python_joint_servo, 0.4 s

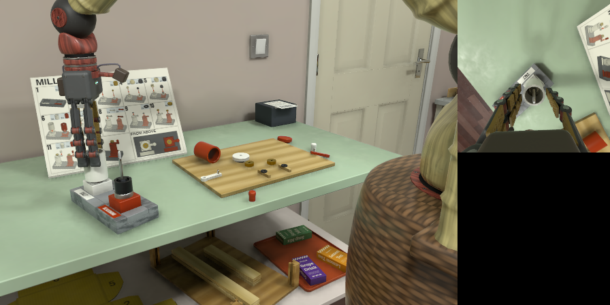R joints -32 43 10 72 0 55 -23, 642 389 979, 0 0 -100, 83 -56 0, 58. Torso joints 269. Camera -176 615 1253, 77 -55 -33, -59 -81 -2
arm.servo_j([-0.566, 0.748, 0.174, 1.262, -0.002, 0.953, -0.409])
arm.gripper.move(0.058)
torso.move(0.269)

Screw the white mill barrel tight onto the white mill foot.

arm.servo_j([-0.566, 0.744, 0.184, 1.255, -0.004, 0.955, -1.340])
